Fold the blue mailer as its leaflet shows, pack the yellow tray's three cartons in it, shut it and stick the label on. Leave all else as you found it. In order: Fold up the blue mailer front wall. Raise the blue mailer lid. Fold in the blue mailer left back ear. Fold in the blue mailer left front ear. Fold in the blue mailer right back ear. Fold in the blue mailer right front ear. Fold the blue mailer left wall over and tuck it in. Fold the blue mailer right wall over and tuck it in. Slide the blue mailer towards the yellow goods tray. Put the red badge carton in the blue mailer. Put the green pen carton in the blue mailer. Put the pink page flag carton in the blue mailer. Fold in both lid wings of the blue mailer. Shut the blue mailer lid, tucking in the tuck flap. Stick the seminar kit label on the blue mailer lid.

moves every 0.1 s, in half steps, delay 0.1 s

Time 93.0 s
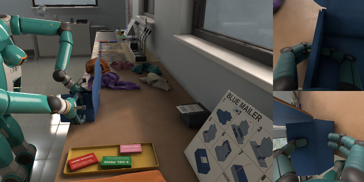C522 R437625497529553579503583444051t500462627i512531630m488531630e388554396 L433641559567572518518507402005t500511627i512490629m488489629e392543598

R496518526486498502500t500501503
R505514505486500498500t500502503e562420563
R506510499490502499500t500503502e537450542
Rt500505501i500499500e514482516
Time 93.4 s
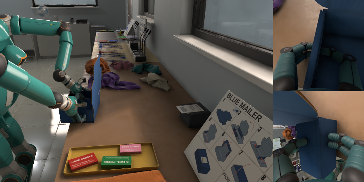C522 R436627500529559575504578437052t500462630i512531630m488531630e399541406 L433641560567572518518508402005t500511627i512490629m488488629e392543598

Rt500507499i500497499m500498500e505498505
Rt500505498i500501500m500500501e503500505
Ri500501500
Rt500504499
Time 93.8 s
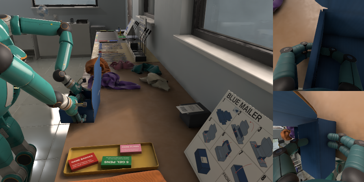C522 R437627500530560574504577436047t500466630i512529630m488531630e400538408 L433641560567572518518508402005t500511627i512490629m488488629e392543598

hold
R497508504496500499500t500505500i500495501
R497510504486504496500m500501499 Lm500510495
R500514502475506492500t500499501i500495500m500501500
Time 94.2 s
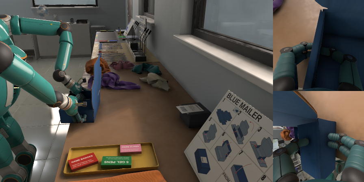C522 R437627500531561572504575434045t500468629i512529631m488531631e404533413 L433641560567572518518508402005t500511627i512490629m488488629e392543598

R502516500471508492500i500495500
R502516500467508489500i500495500
R500518502458508486500i500495500
R501520504448510483500i500495500e519450664
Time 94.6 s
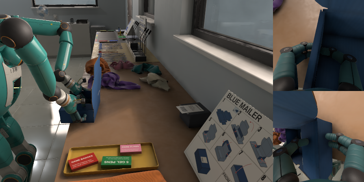C522 R437630500540573556505559419044t500466630i512523631m488532631e412519439 L433641560567572518518508402005t500511627i512490629m488488629e392543598

R504522503440510479500i500495500e504476654
R502526500435508477500i500495500e492496654
R500526498435506475500t500501500i500495500e483514651
R498522498439502473500i500495500e475530630
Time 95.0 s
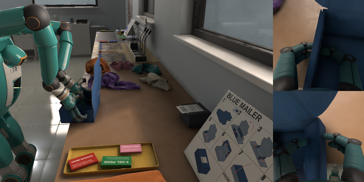C522 R438634500557580519506518402042t500465630i512517631m488532631e411516471 L433641560567572518518508402005t500511627i512490629m488488629e392543598

R498518498454500479500t500505499i500498499m500497499e482536584
R501512496478500487500t500511497i500494496m500492497e496530528
R501508494501500494500t500517495i500490494m500487496e512524475
R503502492518502499500t500516494i500489494m500488496e522516430
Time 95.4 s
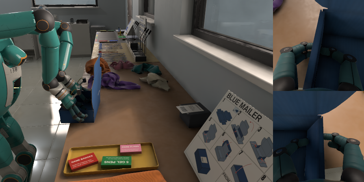C522 R439636498568573499507492401033t500471629i512514629m488527629e410522478 L433641560567572518518508402005t500511627i512490629m488488629e392543598

R503498490528502502500t500514495i500487495m500489497e524516402
R506496489532500503500t500513495i500486495m500492498e520520390
R505500491532500503500t500513494i500486495m500494499e513526393
R507502497528500502500t500515493i500485494m500494500e506532402
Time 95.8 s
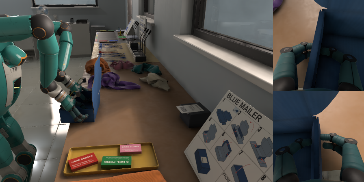C522 R440635497568573512506511401020t500476629i512510629m488516626e413524462 L433641559567572517518507402005t500511627i512490629m488489629e392543598

R506502501526500502500t500517492i500485494m500495500e499536411
R504500501526498502500t500517491i500484493m500495500e494536414
R504500501520498501500t500518490i500483492m500494499e493528434
hold
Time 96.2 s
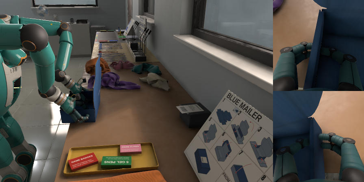C522 R441634497567570526505530405016t500478630i512508630m488513626e414531443 L433641559567572518518508402005t500511627i512489629m488489629e392543598

Ri500484492m500494498
hold
hold
R500502502518500503500e489526452
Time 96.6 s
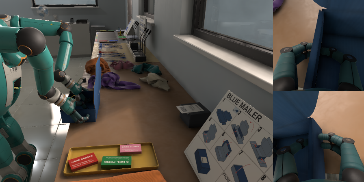C522 R441634497567569528506533406014t500479631i512508631m488512627e413533440 L433641559567572519519508402005t500511627i512489629m488489629e392543598

R500500502530500502500e479544418
R500500502530500502500m500493497
R500498502524500501500
R501498504516498500500t500516490i500485493m500490497
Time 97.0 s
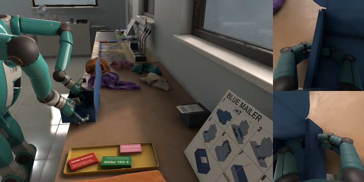C522 R441634497566564539505549413010t500482630i512505630m488513626e410539426 L433641560567572519519508402005t500511627i512489629m488489629e392543598

hold
R499500504504500501500
hold
hold
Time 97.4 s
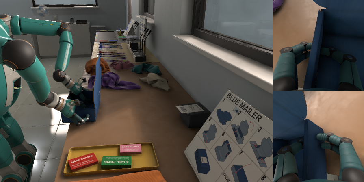C522 R441634497566562542505552415011t500481631i512504631m488513627e409540425 L433641560567572518518508402005t500511627i512489629m488489629e392543598

R501504506488500500500t500516489i500487493m500492497
R501508506472500500500t500514490i500488494m500494498
R501508506466500497500t500512492i500489495m500494498
R499510504466500499500t500511493i500490495m500495498e514490557
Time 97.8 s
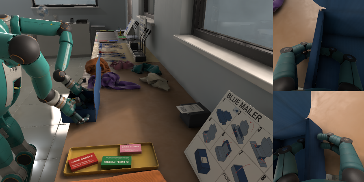C522 R441635497567567533505539408009t500482630i512505631m488511627e411537431 L433641560567572519519508402005t500511627i512489629m488489629e392543598

R499512504464498499500t500510494i500490496e509500548
R499516504462498499500t500509495m500498499e508500558
R499518504462500501500i500491497
R498522502465500501500t500507496
